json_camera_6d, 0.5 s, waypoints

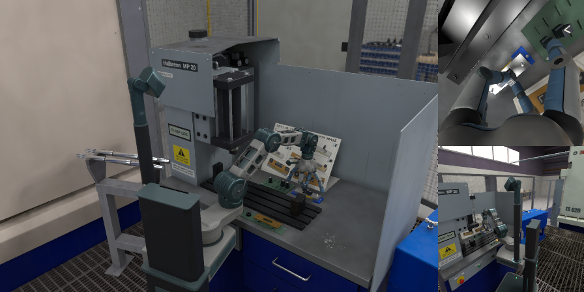R 454 203 1862, 3 91 41, 65 -33 68, 10, tips 0 -15 156, 97 0 156, 0 14 156, -98 0 155. Base. Camera 1034, -4 -91 -42
{"arm": {"position": [0.454, 0.203, 1.862], "rotation": [-0.758, -0.247, 0.603, 0.651, -0.330, 0.684], "gripper": 0.010, "thumb": [0.000, -0.015, 0.156], "index": [0.097, 0.000, 0.156], "middle": [0.000, 0.014, 0.156], "ring": [-0.098, 0.000, 0.155]}, "base": [0.000, 0.000, 0.000]}

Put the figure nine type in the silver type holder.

{"arm": {"position": [0.454, 0.208, 1.864], "rotation": [-0.755, -0.248, 0.607, 0.655, -0.330, 0.680], "gripper": 0.000, "thumb": [0.000, -0.005, 0.151], "index": [0.097, 0.000, 0.156], "middle": [0.000, -0.002, 0.147], "ring": [-0.097, 0.000, 0.156]}, "base": [0.000, 0.000, 0.000]}
